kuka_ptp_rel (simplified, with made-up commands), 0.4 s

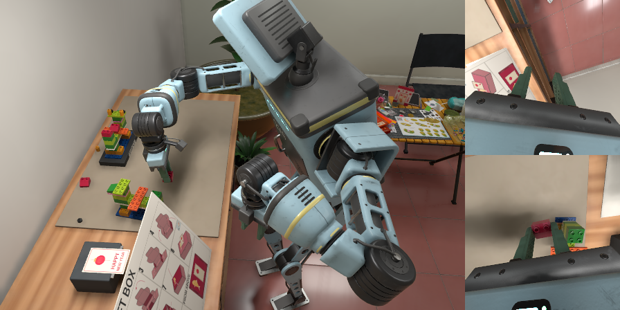R joints 109 11 -79 76 93 -100 83, 513 -18 146, -15 4 -99, 30 95 0, 30. L joints 122 71 -81 134 105 -101 98, 340 301 203, 0 0 -100, -56 83 0, 40. Torso joints 444. Base. Camera 564 789 963, -23 -69 -68, -95 31 1

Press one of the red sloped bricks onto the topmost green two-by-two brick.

R: PTP_REL {A1 2.12, A2 -11.45, A3 -0.12, A4 -21.40, A5 -1.34, A6 0.81, A7 0.61}
R: GRIP(19.6)
L: PTP_REL {A1 -0.25, A2 -0.11, A3 -0.21, A4 -0.05, A5 -0.23, A6 0.16, A7 0.01}
L: GRIP(39.1)
SET_torso({t1 1.2})
